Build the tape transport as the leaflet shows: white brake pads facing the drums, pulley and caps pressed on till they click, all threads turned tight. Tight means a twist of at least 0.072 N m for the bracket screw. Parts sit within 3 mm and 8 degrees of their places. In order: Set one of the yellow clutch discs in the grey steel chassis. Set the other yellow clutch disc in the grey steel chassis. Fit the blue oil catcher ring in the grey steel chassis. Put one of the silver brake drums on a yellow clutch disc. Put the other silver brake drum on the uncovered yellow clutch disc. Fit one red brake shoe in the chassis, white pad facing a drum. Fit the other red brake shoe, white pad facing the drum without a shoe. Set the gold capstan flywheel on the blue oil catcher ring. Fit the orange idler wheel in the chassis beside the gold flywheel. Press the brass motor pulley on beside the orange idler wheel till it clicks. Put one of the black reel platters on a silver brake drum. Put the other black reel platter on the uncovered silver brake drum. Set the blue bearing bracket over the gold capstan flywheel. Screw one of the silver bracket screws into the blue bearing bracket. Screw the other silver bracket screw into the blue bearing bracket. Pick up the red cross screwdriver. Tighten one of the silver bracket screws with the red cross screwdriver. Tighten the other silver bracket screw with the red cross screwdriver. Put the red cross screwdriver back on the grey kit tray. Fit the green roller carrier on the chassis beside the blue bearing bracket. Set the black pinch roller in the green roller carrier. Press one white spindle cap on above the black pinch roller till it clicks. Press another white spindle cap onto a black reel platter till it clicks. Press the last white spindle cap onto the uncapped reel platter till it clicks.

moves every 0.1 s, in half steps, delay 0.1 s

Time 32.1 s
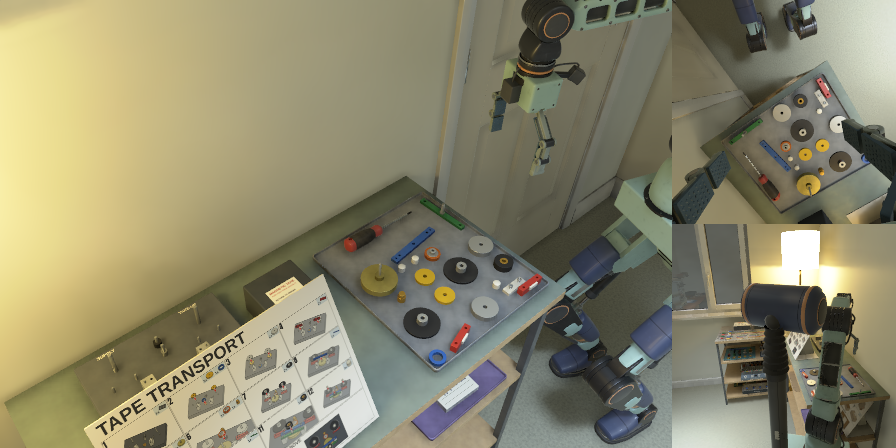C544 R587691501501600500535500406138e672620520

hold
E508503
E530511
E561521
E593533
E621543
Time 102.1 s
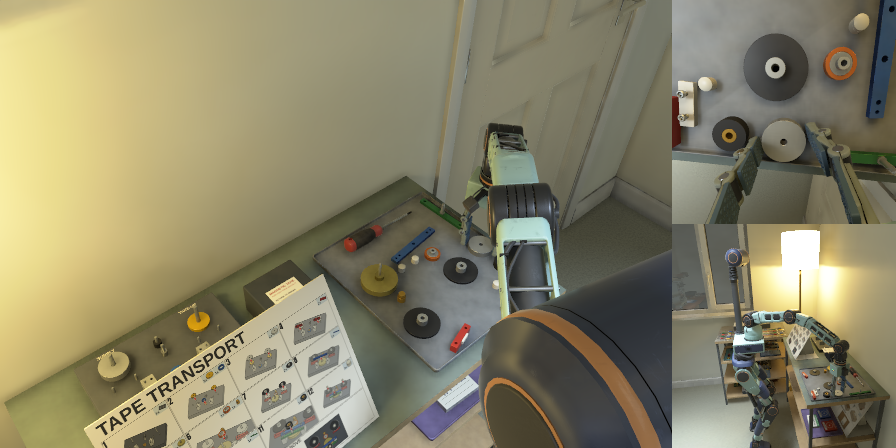C544 R580756501500600500412500548055e566657419

hold
hold
R500500500500500500494
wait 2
R500488500
R496472498500498500500
R472460489500494500500
R441456480500488500500
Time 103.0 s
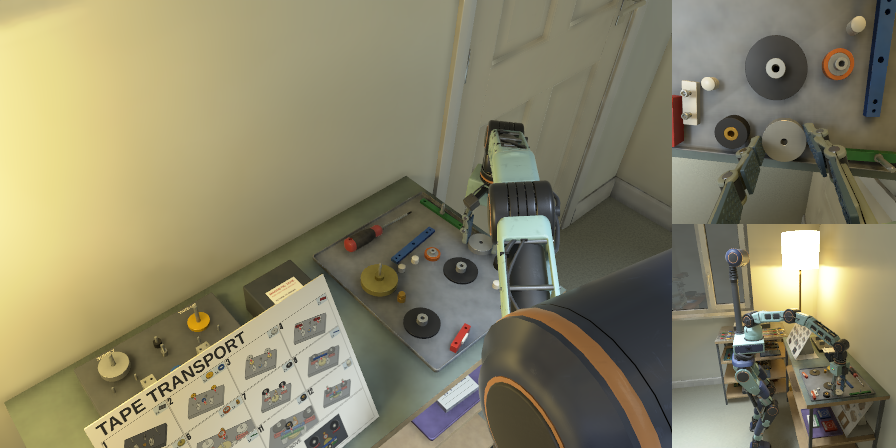C544 R580752500500600500412500547055e564652418

R419458471500482500500
R408464464500478500500
R405468463498476499500
R405470463498478499500
R402472464497478501500
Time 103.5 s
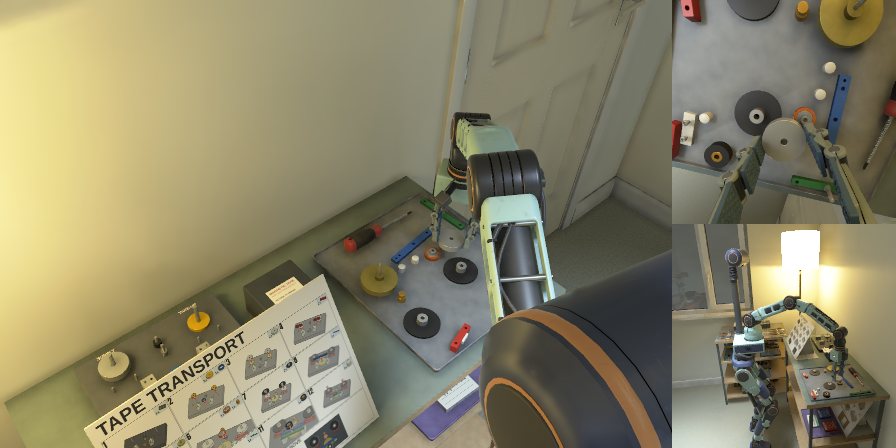C544 R556742492500600501404500529055e551634410

R402472464497476501500
R402476464500476500500
R401478461500478500500
R401480461499478502500
R402482464499478502500
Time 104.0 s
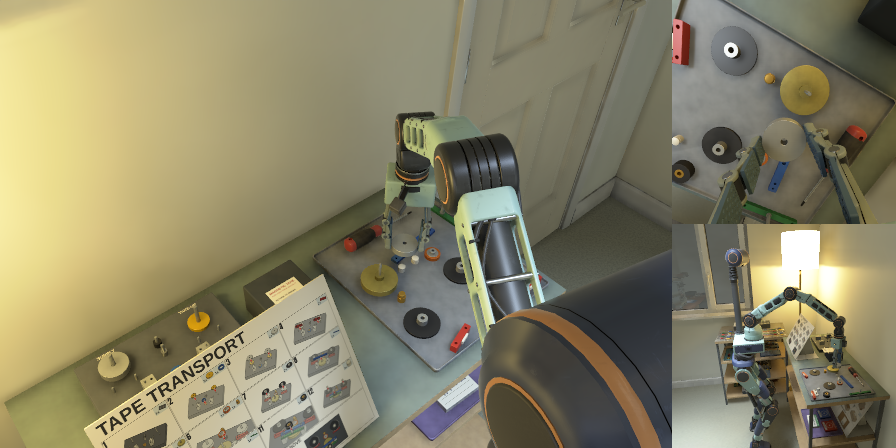C544 R529735481500600501400500508055e540624402

R400486463498478499500
R399488462498478499500
R399492462499478502500
R400492463499478502500
R400494463500476500500
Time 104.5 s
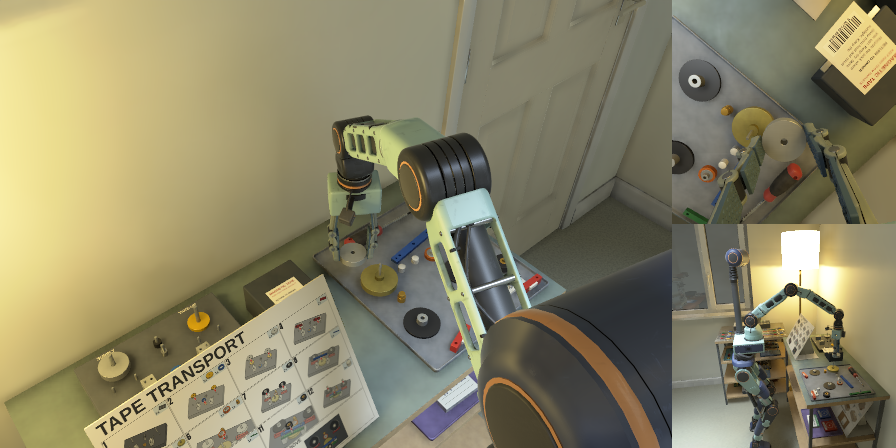C544 R502732470500600500401500487055e528622396

R397496461500476500500
R397496461499478502500
R399496462499478502500
R400498463500478500500
R400500463502478501500
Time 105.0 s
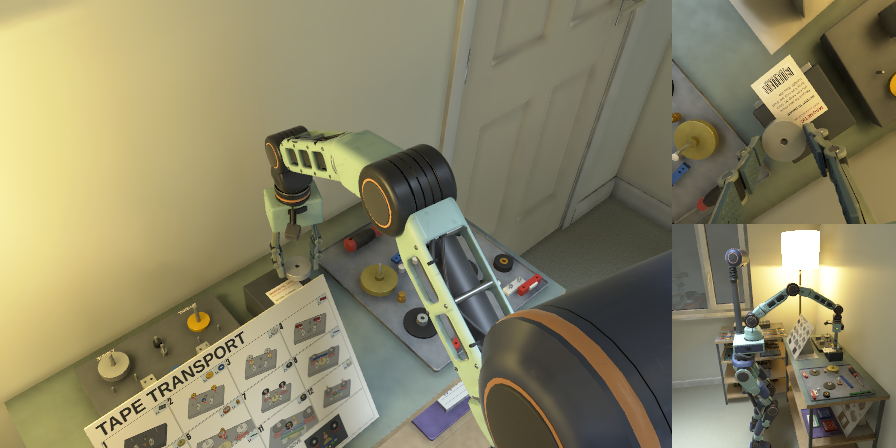C544 R474731459500600500406500465055e516625392

R400498463502478501500
R401498461500476500500
R399500462499476502500
R402502464499478502500
R410502465499480502500
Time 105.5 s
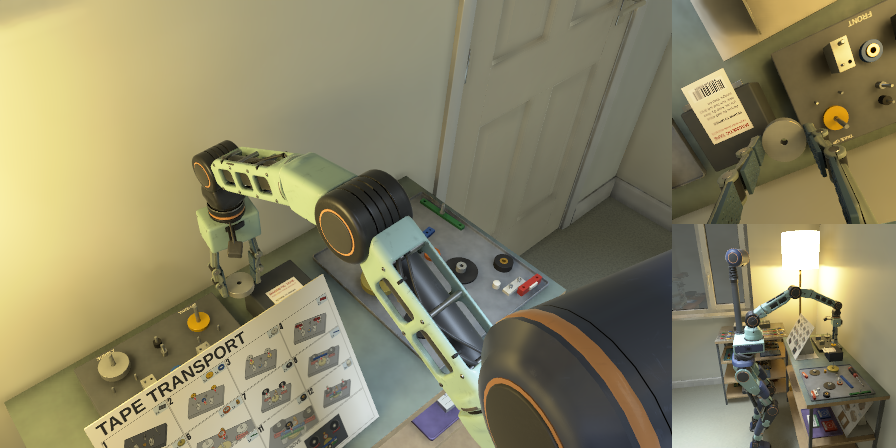C544 R447731449500600500416500446055e504634389

R421506470502484501500
R444510479502490501500
R466512487
R486506496
hold
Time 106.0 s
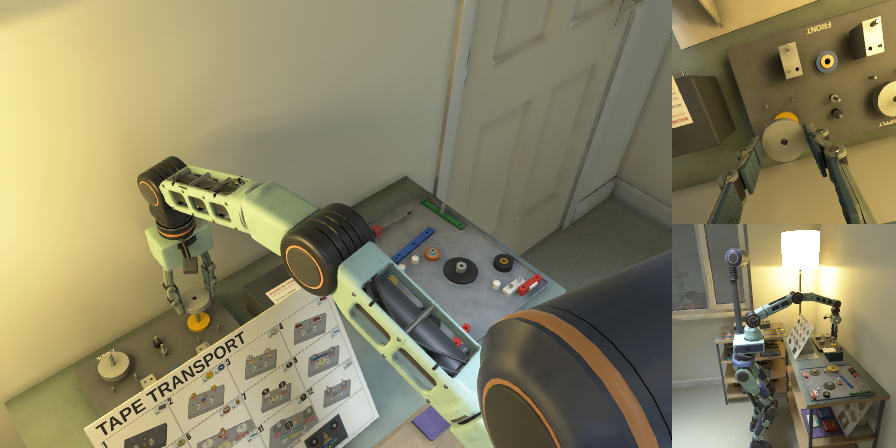C544 R431733442500600500422500437055e496643387

hold
R500500500
R500502500
R500506500
R503510499
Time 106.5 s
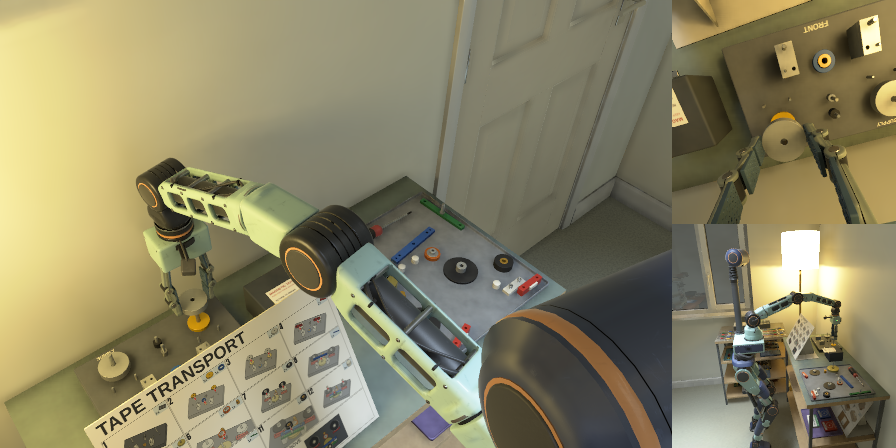C544 R431734442500600500422500437055e496643387

R503512499
R500510500
hold
R500502500498498499500
hold
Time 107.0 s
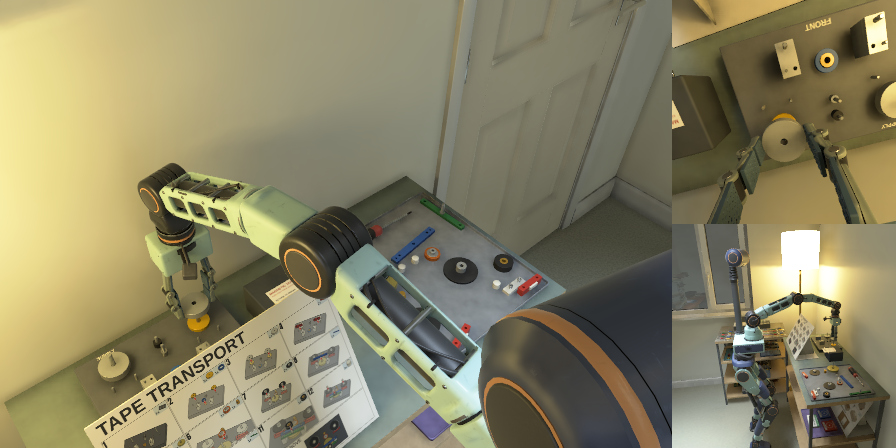C544 R431736442500600500422500437055e496644387

R500500500500500500500
hold
hold
R500512500
R500524500
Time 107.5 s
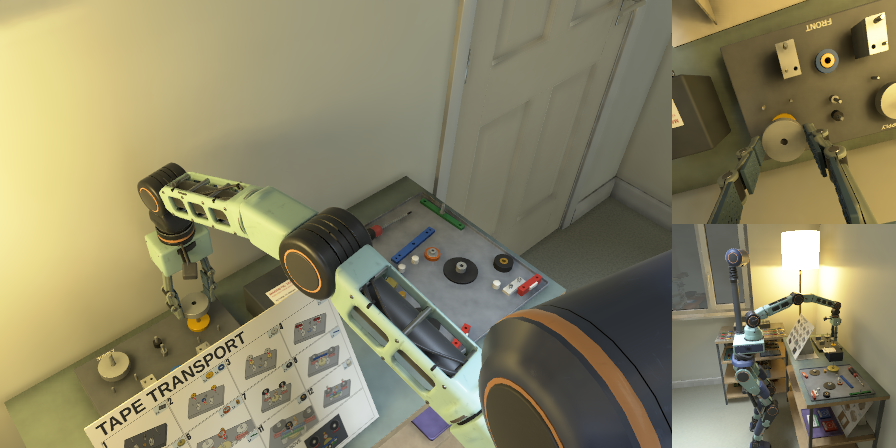C544 R431737442500600500422500437055e496644387

R500536500
R500540500
R500534500
R500522500500500500510
R500510500500500500509
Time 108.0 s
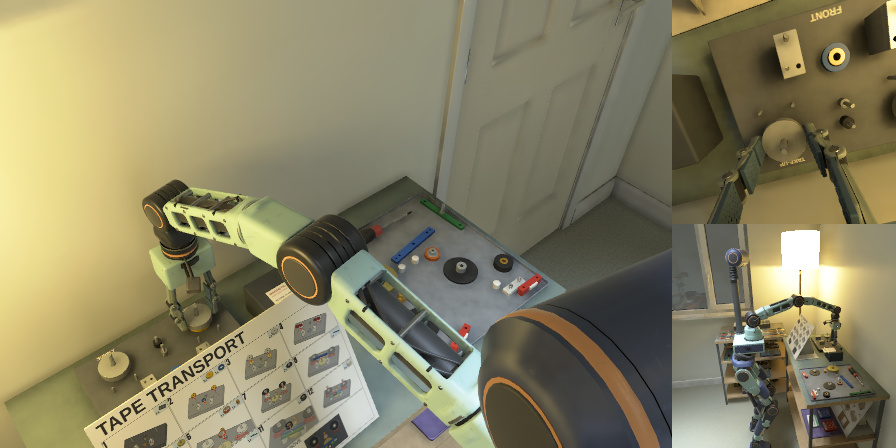C544 R431746442500600500422500437056e495648388

hold
hold
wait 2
R500480500
R502458501500502500510
R510440502500508500500
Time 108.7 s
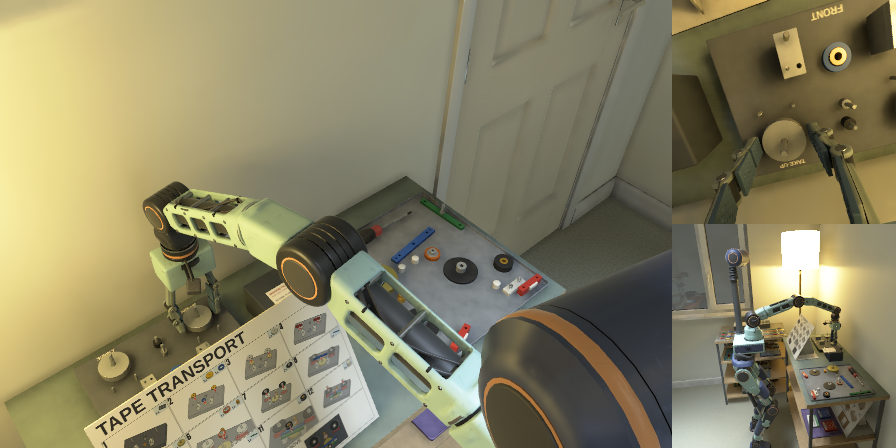C544 R431743442500600500422500437064e495646388

R520438505500516500500
R537458510500526500500
R553484514500534500500
R560498517500538500500
R562500518500538500500
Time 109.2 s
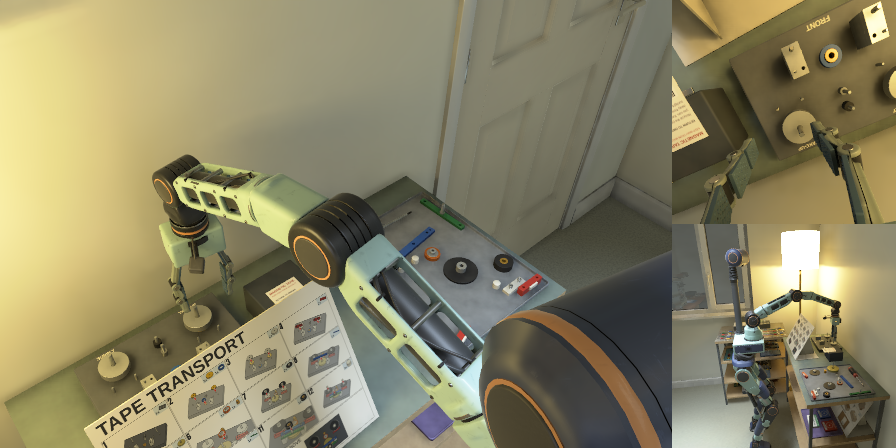C544 R441733445500600500410500456074e502634387

R560500517498538499500
R560500517498538499500
R560500517500536500500
R560500517500536500500
R560500517500538500500
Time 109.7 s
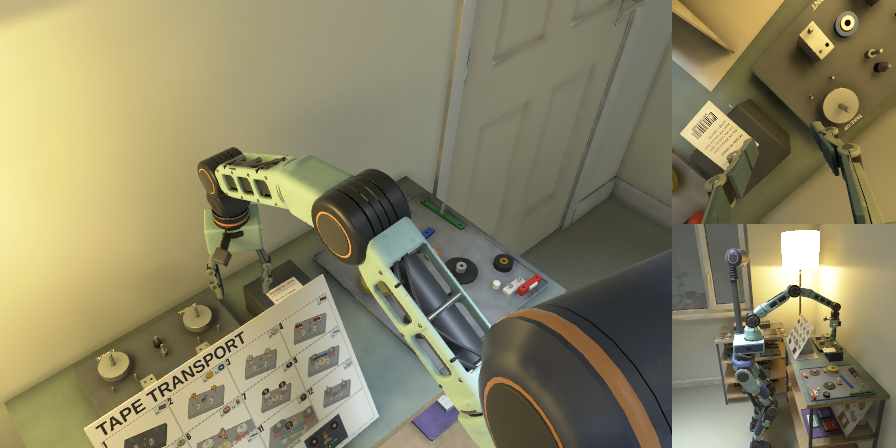C544 R457733450500600500400500491074e509626387

R559500516500538500500
R560500514500536500500
R562498518500538500500
R563500516498538499500
R560500517498536499500
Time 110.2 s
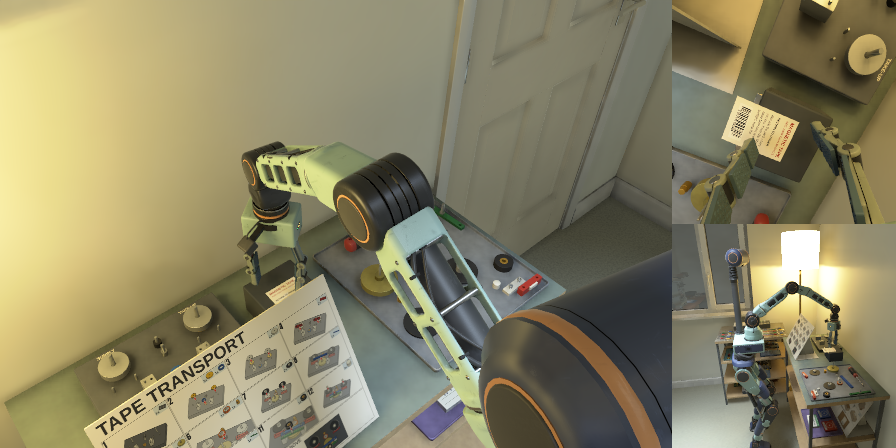C544 R474733454499600500404499527074e514621388

R561500515501536498500
R560500512501538498500
R560500508500538500500
R562500504500536500500
R563500498500536500500
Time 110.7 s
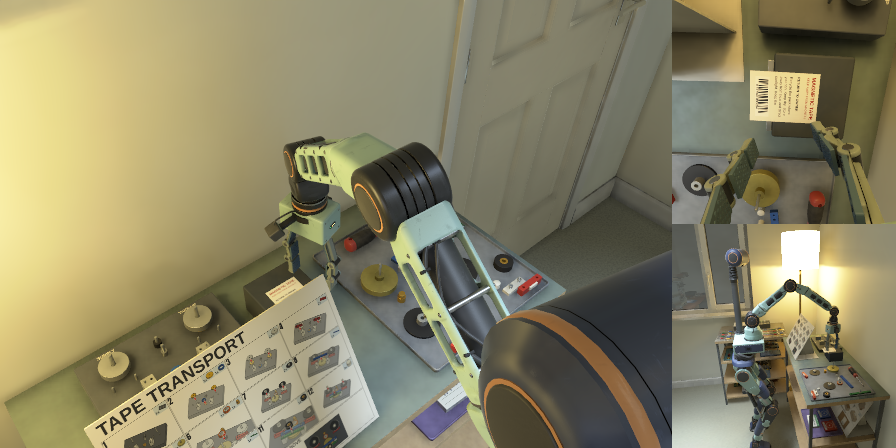C544 R491733458500600500419500559074e519617387

R561500493500538500500
R560500488500538500500
R562500485498536499500
R561502482498538499500
R559506481500538500500
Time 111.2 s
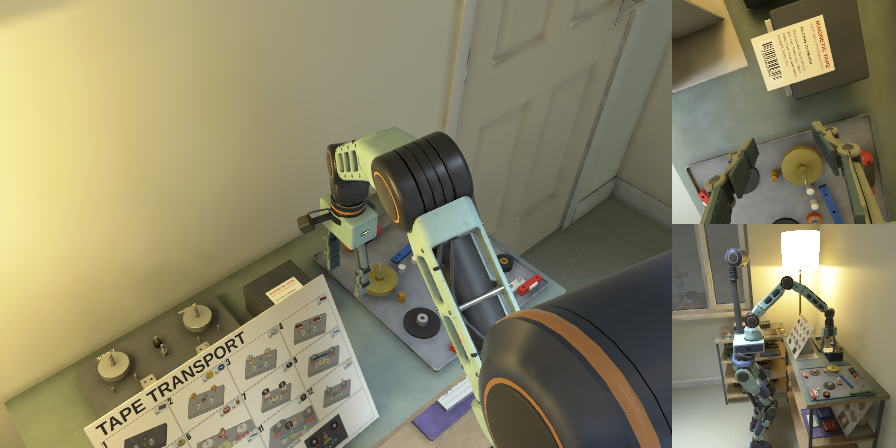C544 R508733455500600500445500584074e524612385

R558512480500536500500
R558514480500536500500
R558516480498538499500
R558516480499538497500
R556516479500536500500
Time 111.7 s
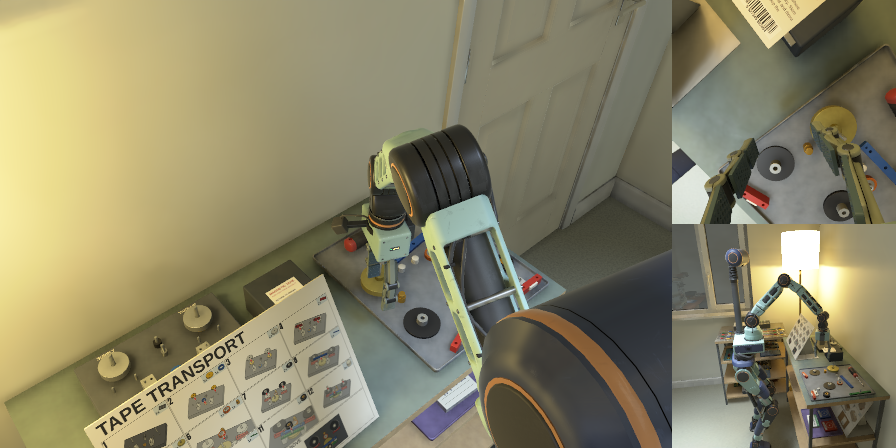C544 R524736450500600500478500598074e528609383

R556516479500536500500
R558518480500538500500
R556518479500538500500
R558518480500536500500
R558516480498536499500
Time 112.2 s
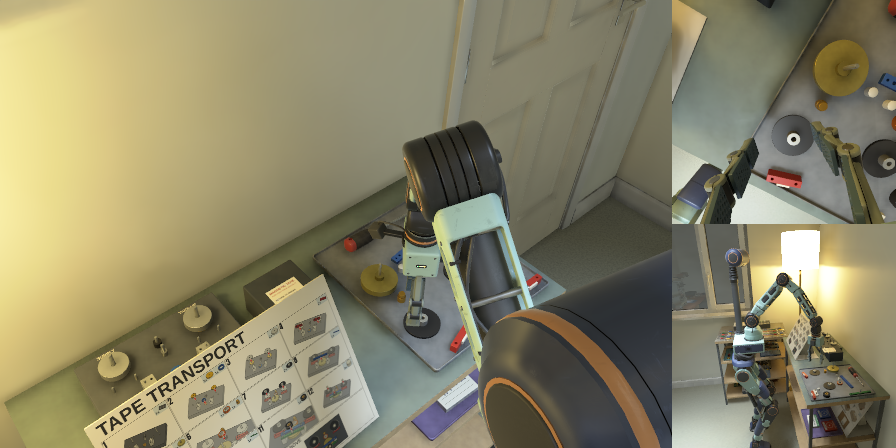C544 R539741445499600500514500599074e532608384

R558518480498538499500
R556520479500538500500
R556520479501536498500
R555520481501534498500
R542520486500524500500
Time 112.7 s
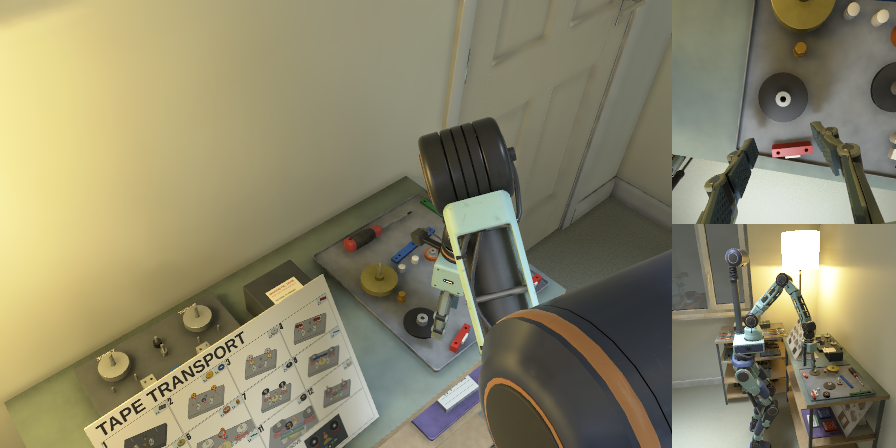C544 R555746439500600500547500588074e536609387

R531518490498512499500
R513512495500504500500
hold
hold
hold
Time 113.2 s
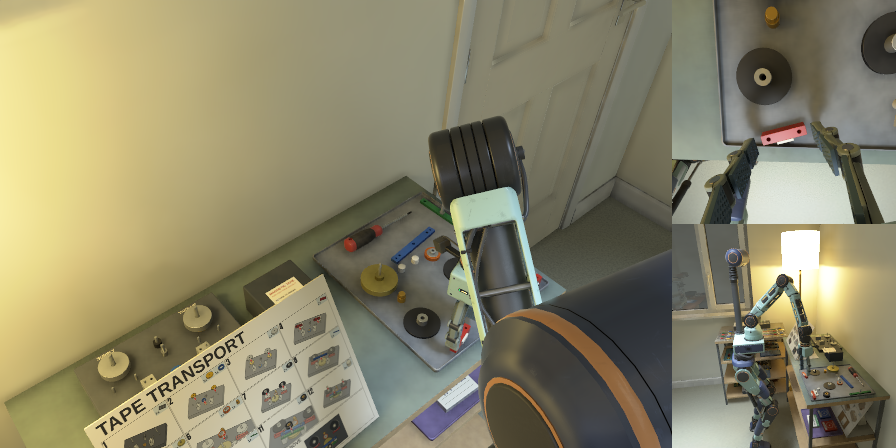C544 R560750437500600500555500583074e538610389

R501510498
R501520498498500499500
R501522498
R500516500
hold
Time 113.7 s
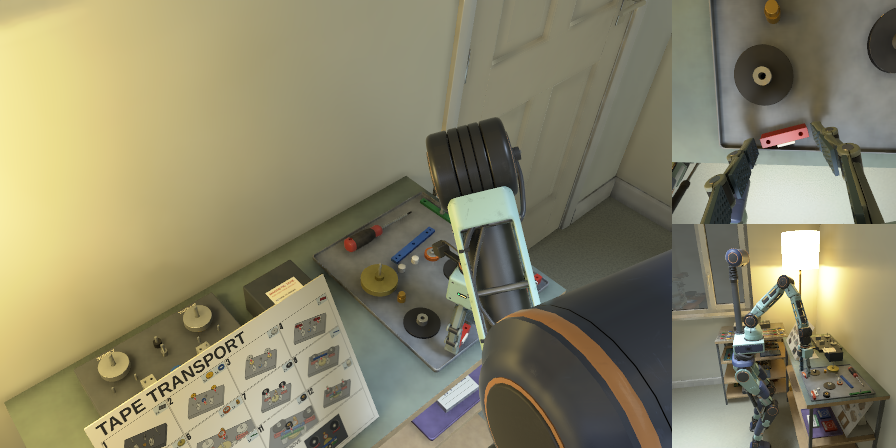C544 R560753437500600499555500583074e537612391

hold
hold
R500500500500500500484
hold
hold
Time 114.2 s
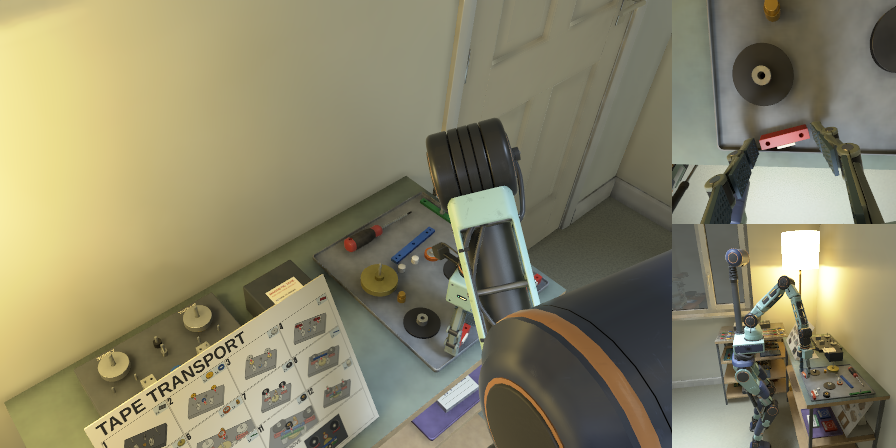C544 R561754437500600500555500583066e537612391

hold
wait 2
R500500500500500500493
R500500500500500500504
hold
hold
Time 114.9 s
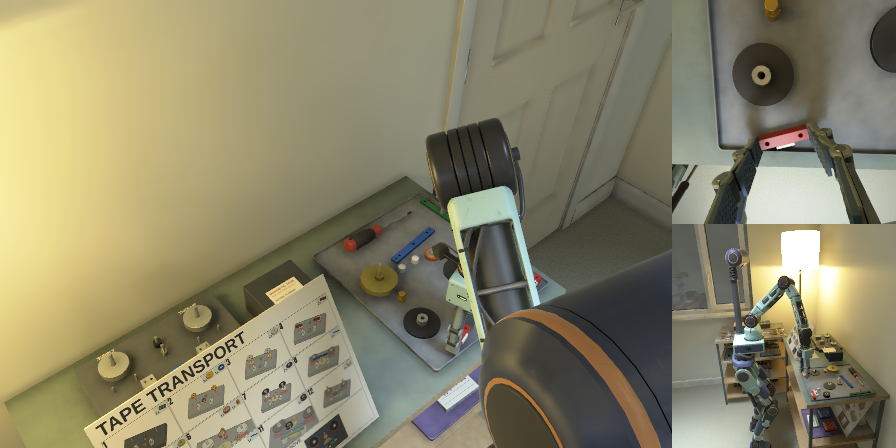C544 R560754437500600500555500583063e537612391

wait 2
R500486500
R497470503500498500500
R479458508500488500500
R456456515500476500500
R437462522500468500500
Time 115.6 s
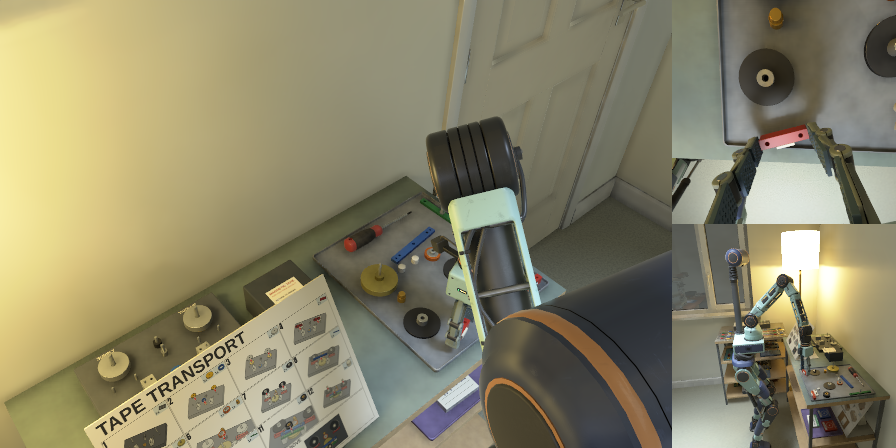C544 R557747438500600500550500587063e535608386

R428470526500464500500
R426474527500462500500
R424474527500462500500
R424474527500462500500
R424474527500464500500e489500495
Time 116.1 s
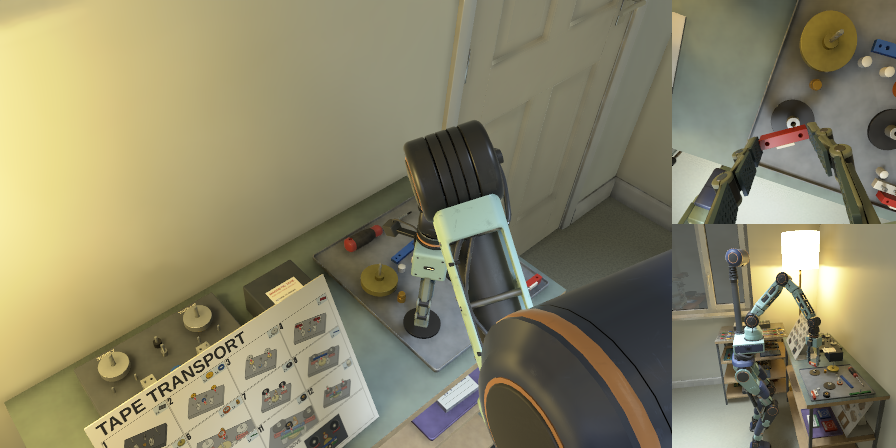C544 R537739445500600500517500599063e529608382

R424474527500464500500e490502498
R426474527499462502500e486506498
R427476526501462503500
R424476527502462501500
R422482526500464500500
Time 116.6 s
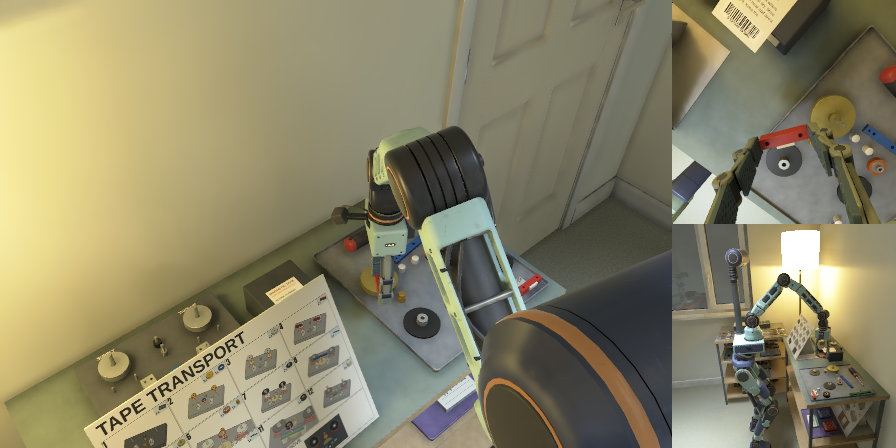C544 R517732452500600500481500598063e524610382

R419490527500464500500
R419496522500464500500
R419498518502462501500
R417500508501462503500
R416500496499462502500
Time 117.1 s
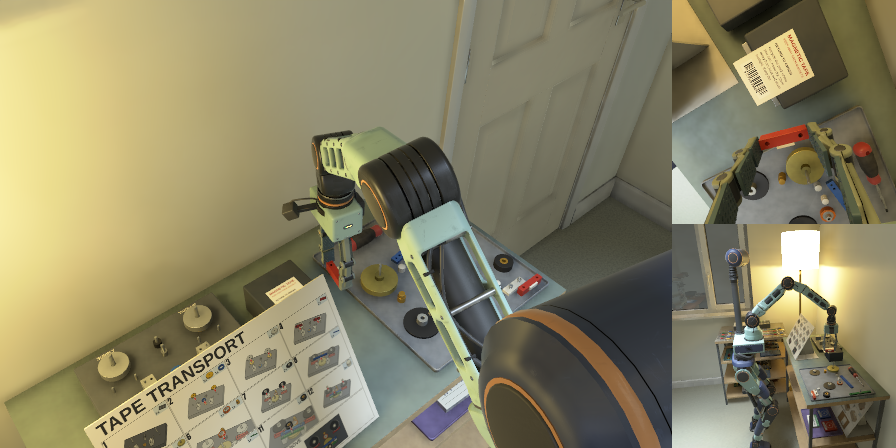C544 R495729458501600500448500586063e517617385

R419500485500464500500
R421500475502464501500
R426500466502464501500
R426500459500462500500
R427500458500462500500
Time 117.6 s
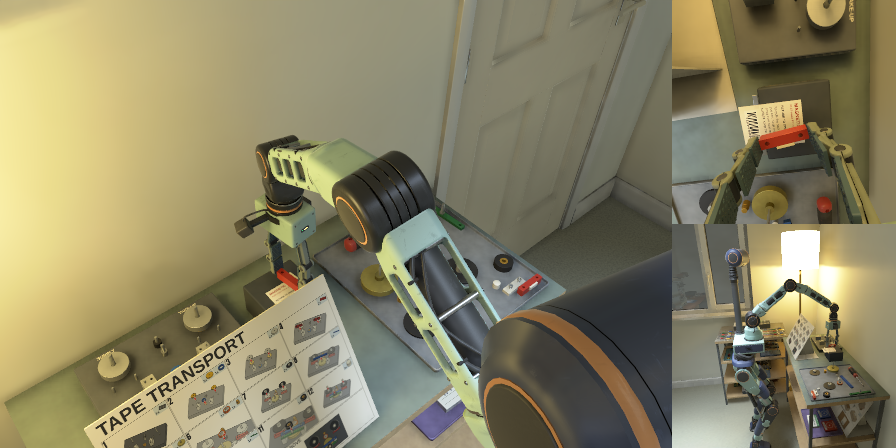C544 R473729451500600500422500562063e511620382

R426500455499464502500
R428500456499464502500
R430500457500464500500
R428500456500462500500
R430500457500462500500
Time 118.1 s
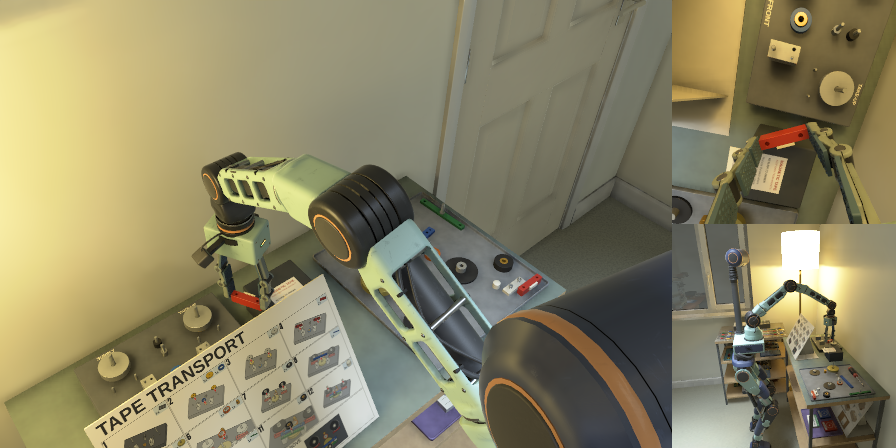C544 R453729439500600500405500531063e504622378

R428500456499464502500
R430500457499464502500
R428502456500462500500
R428500456500462500500
R428500456500464500500
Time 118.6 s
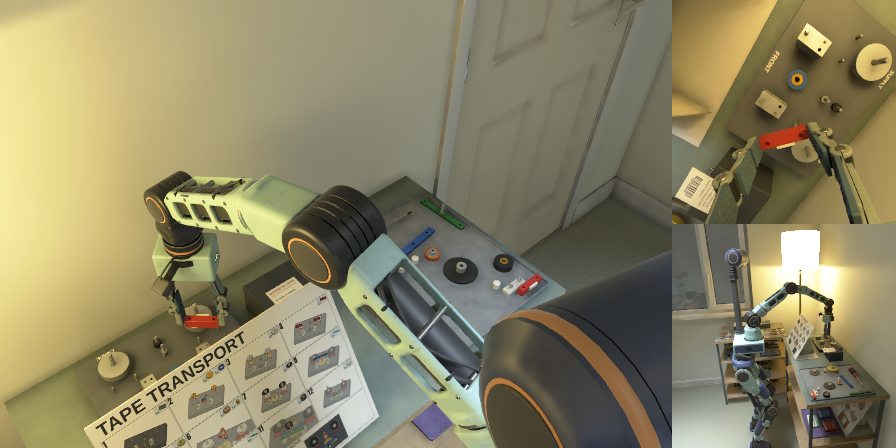C544 R434730427500600500400500495063e496628375

R430500457502464501500
R429502454501462503500
R430502457499464502500
R430502457500464500500
R432506457500464500500
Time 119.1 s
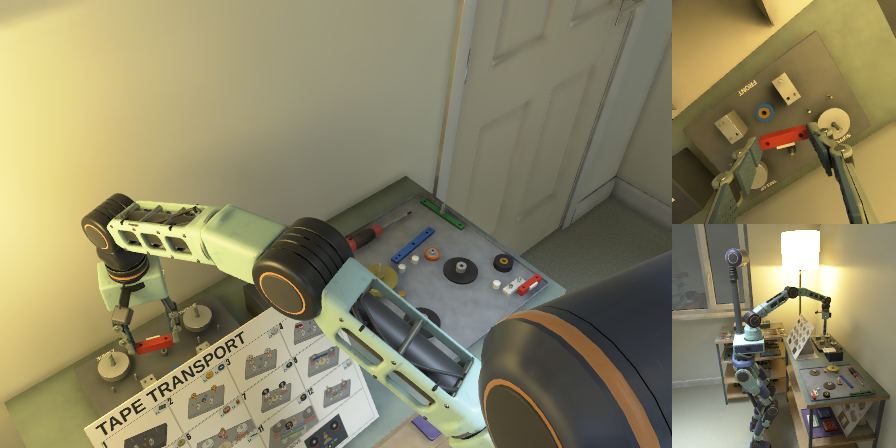C544 R414730414500600500408500461063e487639371

R442522464500464500500
R458538476499466502500
R477542487499478502500
R493534497
R500518500502498501500
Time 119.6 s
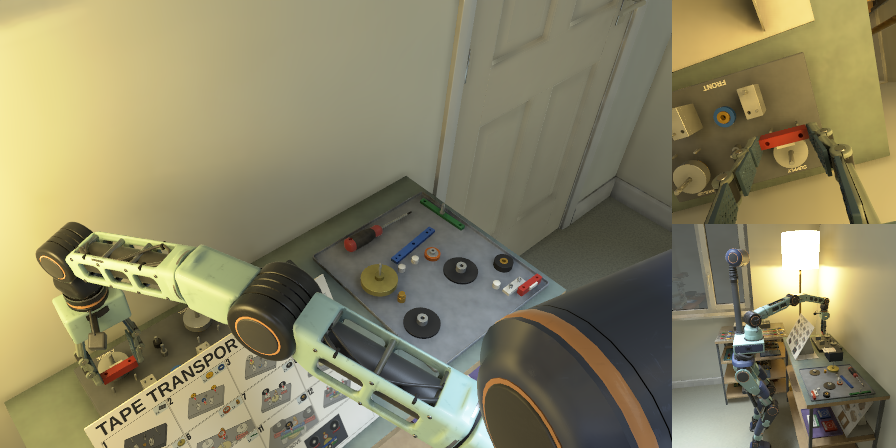C544 R403737407500600500422500437063e481652370

hold
R500500500
hold
hold
R501506503
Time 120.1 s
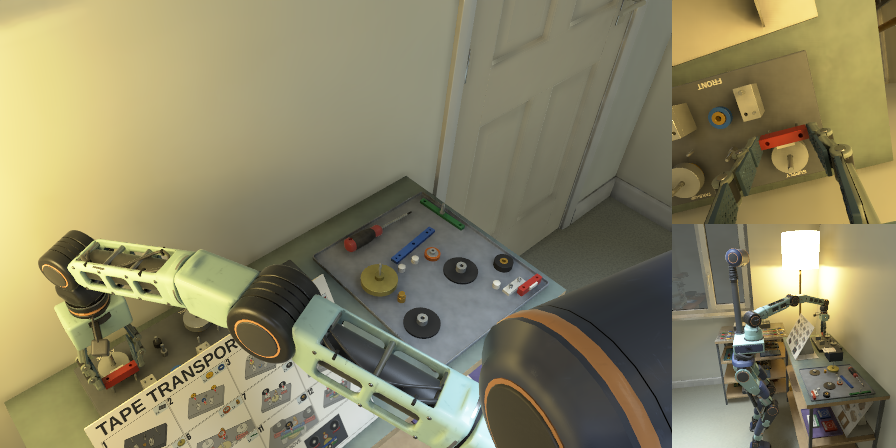C544 R403739407500600500423500437063e481652370

R501514503
R501516503500502500500
R500514500
R500512500
R500510500
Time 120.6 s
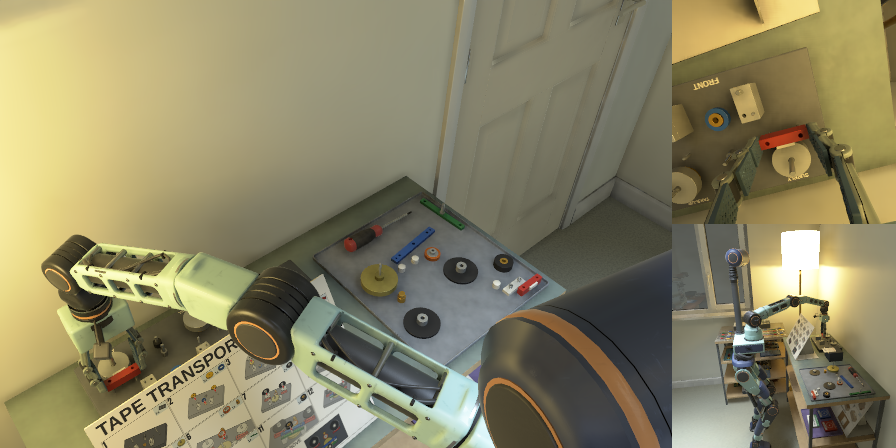C544 R403743407500600500422500437063e481654370

hold
R500502500
hold
hold
R500506500
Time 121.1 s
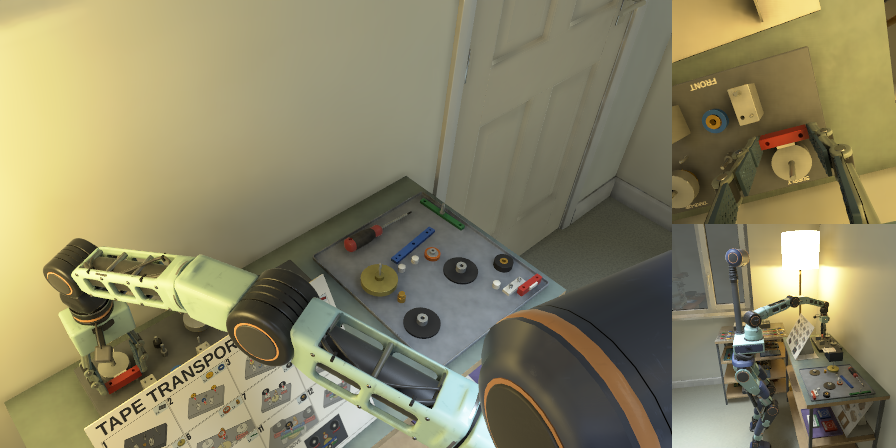C544 R403744407500600500422500437063e481654370

R500512500
R500514500
R500512500500500500510
R500506500500500500509
hold
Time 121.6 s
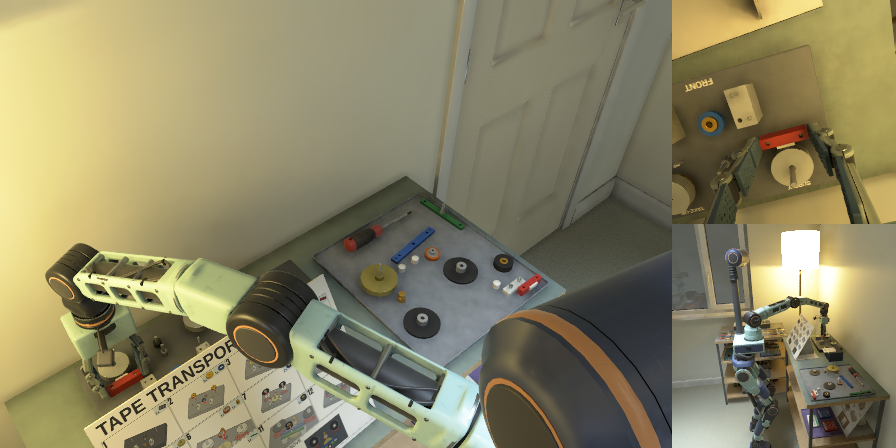C544 R403747407500600500422500437072e480655370

hold
hold
hold
R500480500
R504458502500500500503
R519444511500508500500
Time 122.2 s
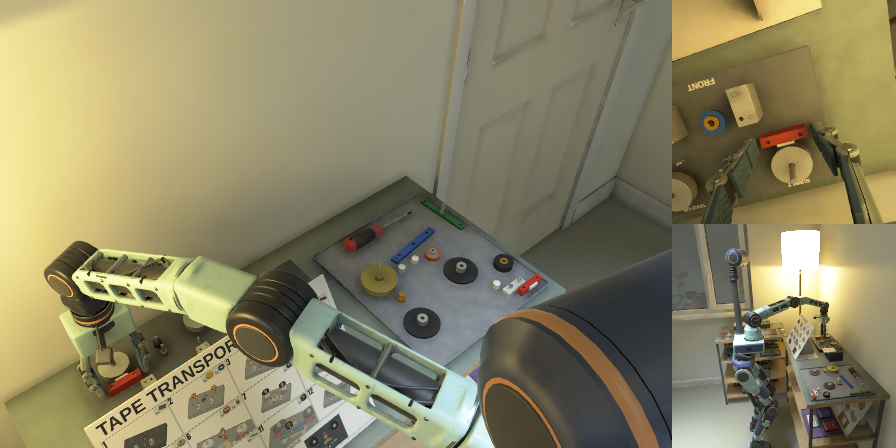C544 R403742408500600501422500437073e481653370

R537444524498518499500
R556460537498528499500
R570482543500534500500
R576496546500538500500
R578498547500538500500
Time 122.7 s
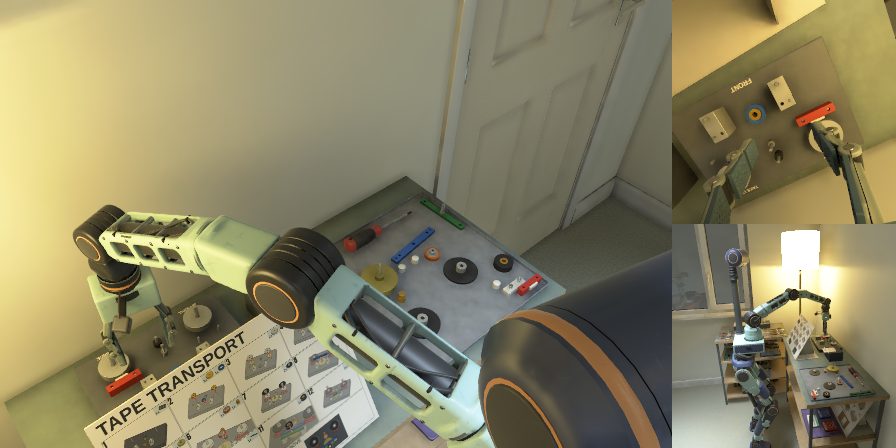C544 R419733417500600500408500460075e490636373

R578498547498538499500
R576498546498538499500
R575500548500538500500
R577500549501538498500
R576498546501536498500
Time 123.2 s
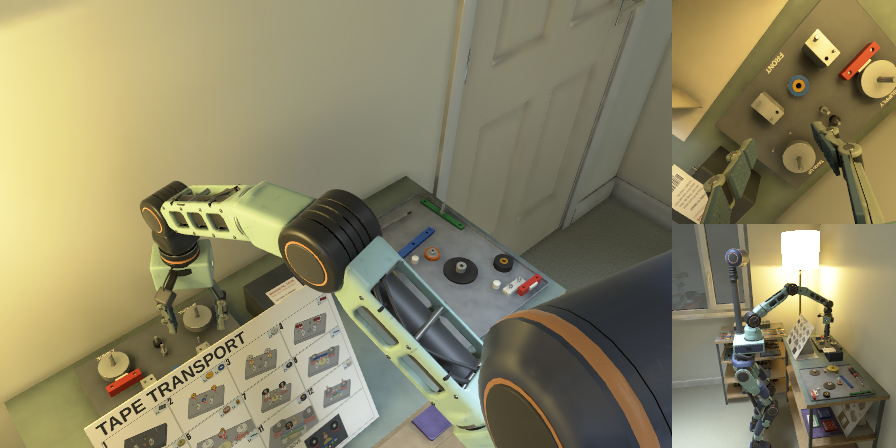C544 R440733431500600500400500496075e499626377

R576498546500536500500
R578500547500538500500
R575500548498538499500
R573500547498536499500
R577500549501538498500
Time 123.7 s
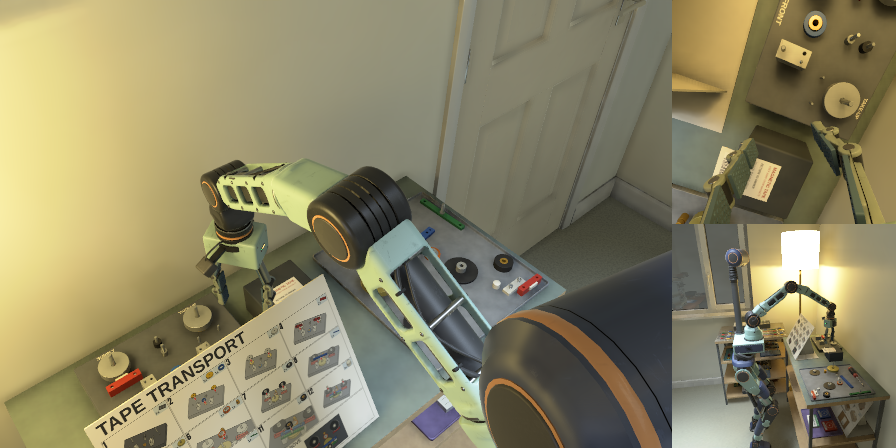C544 R460733444500600499405500531075e507622382

R578500545501538498500
R578500540500538500500
R582500538500538500500
R582500531500536500500
R584500528500536500500
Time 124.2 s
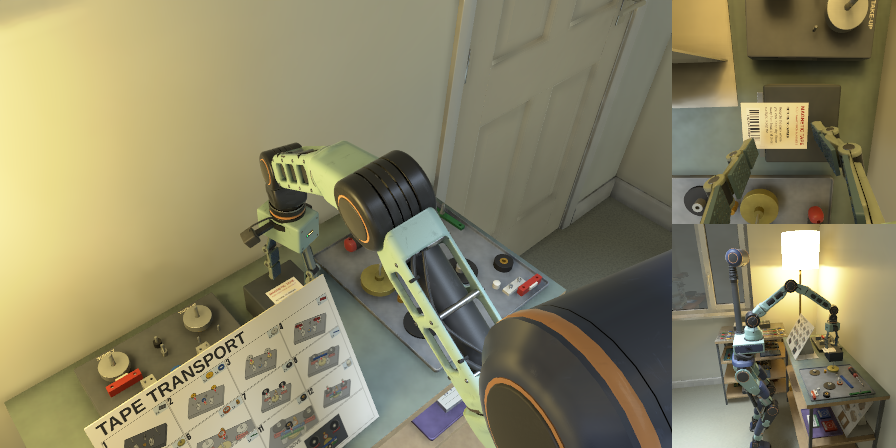C544 R482733455500600500422500563075e515619386

R586500524500538500500
R588500519501538498500
R587500512501536498500
R590502511500538500500
R590506511500538500500
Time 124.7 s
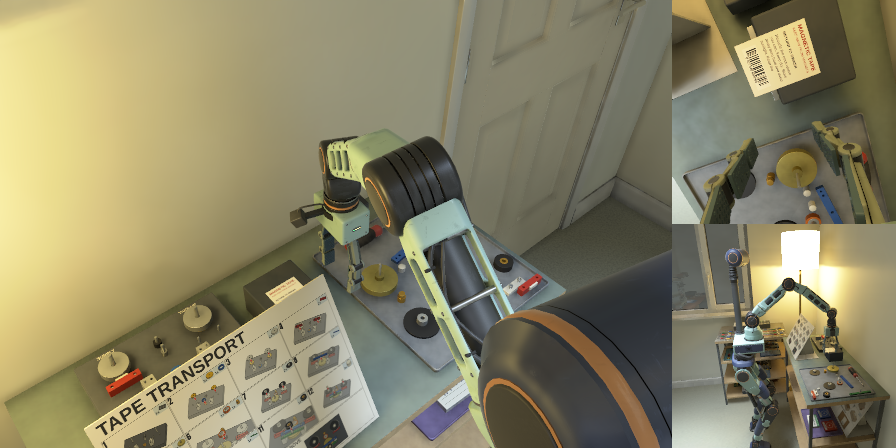C544 R506733460500600500450500586075e522616387

R590508511500538500500
R588508510500536500500
R588510510498536499500
R590512511498538499500
R585514511501538498500
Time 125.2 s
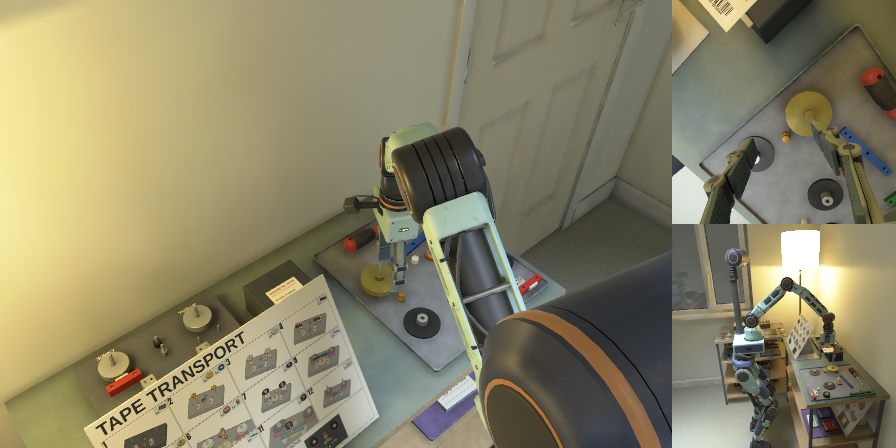C544 R531736463499600499483500599075e530615391

R588514510501538498500
R588514510500538500500
R590514511500538500500
R588514510500536500500
R588512510501536498500
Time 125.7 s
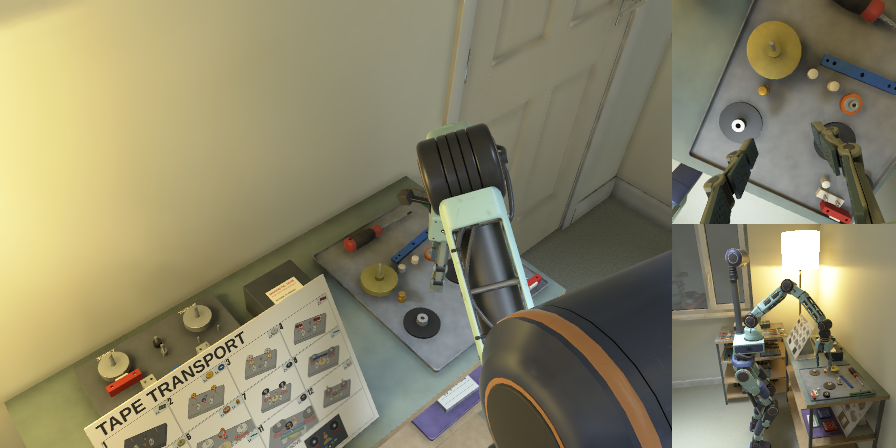C544 R555740466500600500519500598075e537618397

R588514510501538498500
R585514511500538500500
R588514510500538500500
R588514510500536500500
R586514509500536500500
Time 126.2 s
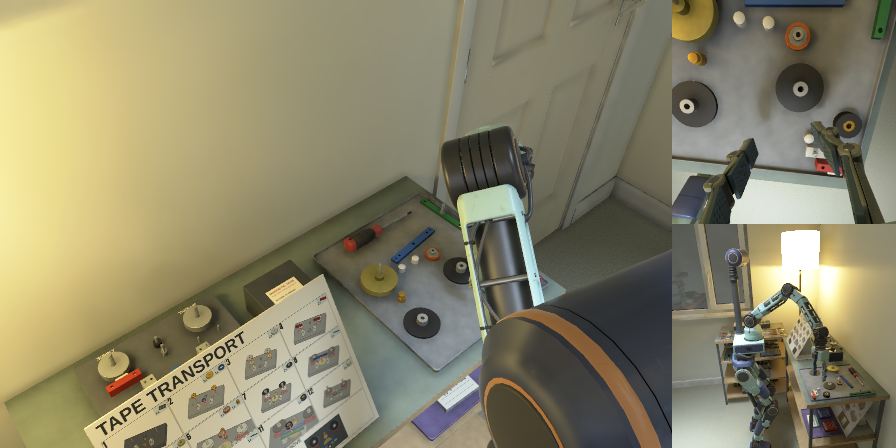C544 R579744469500600499553501585075e547624404

R588516510501538498500
R586516509501538498500
R577518509503532499500
R558518507502522501500
R538516504500512500500
